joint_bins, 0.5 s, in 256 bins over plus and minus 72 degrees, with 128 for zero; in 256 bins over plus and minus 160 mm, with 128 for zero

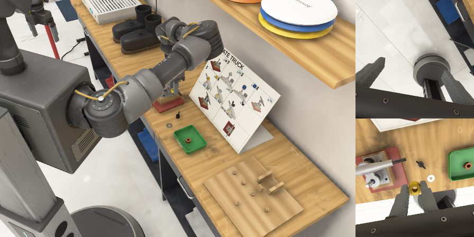R joints 101 26 -114 92 -71 9 11, 557 -228 157, -1 0 -100, -58 -81 1, 23. L joints 122 46 -116 102 -84 21 141, 510 376 305, 0 0 -100, 0 -100 0, 110. Torso joints 754. Base. Camera -386 -660 1024, 64 28 -71, 40 -92 -1

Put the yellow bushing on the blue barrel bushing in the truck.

127 101 126 87 126 143 115 36 128 128 128 128 128 128 128 255 128 128 128 128
